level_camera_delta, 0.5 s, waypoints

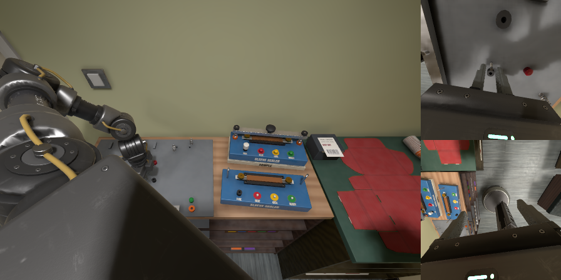R 427 230 -16, 0 100 0, 23 0 -97, 110. L -269 699 401, 0 100 0, 10 0 99, 23. Head 40 49. Camera 1595, 0 75 66, 100 0 0

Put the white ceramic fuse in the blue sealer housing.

R500500500500500500500 L500507501500500500477
